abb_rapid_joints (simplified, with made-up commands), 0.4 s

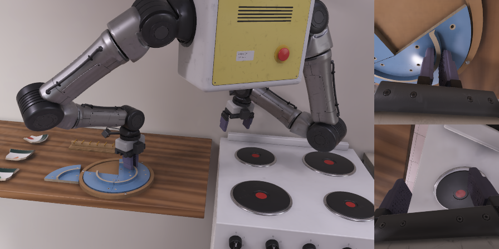R joints -15 19 -19 132 8 -99 27, 293 -194 114, 21 3 -98, 1 -100 -3, 94. L joints 21 52 -75 118 35 -74 98, 268 231 30, 0 0 -100, 48 -88 0, 12. Torso joints 670. Base. Camera -875 561 678, 84 -39 -38, -41 -91 5
T_ROB_R: MoveAbsJ [-14.8,18.8,-19.5,132.2,8.4,-99.5,27.4], v10, fine, tool0;
T_ROB_R: g_MoveTo 94.0;
T_ROB_L: MoveAbsJ [21.5,52.1,-74.9,118.5,34.5,-74.4,97.6], v10, fine, tool0;
T_ROB_L: g_MoveTo 12.4;
Set_torso [670.3];
Set_base [0.0,0.0,0.0];

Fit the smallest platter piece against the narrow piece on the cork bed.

T_ROB_L: MoveAbsJ [21.6,52.2,-74.9,118.8,34.6,-74.7,97.7], v10, fine, tool0;
T_ROB_L: g_MoveTo 22.0;
Set_base [-0.1,-0.1,0.0];
